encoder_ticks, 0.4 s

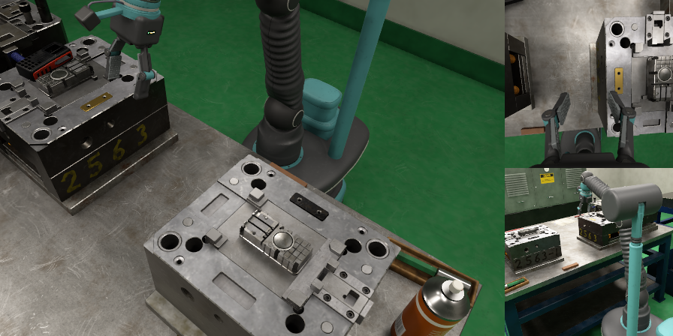R joints 1 8 59 -3 93 -3, 576 -27 972, 33 -7 -94, -1 -100 7, 64. Torso joints 141. Camera 922 509 1428, -55 -39 -74, -63 78 5
2065,2142,2722,2010,3106,2018,64,141

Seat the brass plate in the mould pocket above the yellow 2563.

done
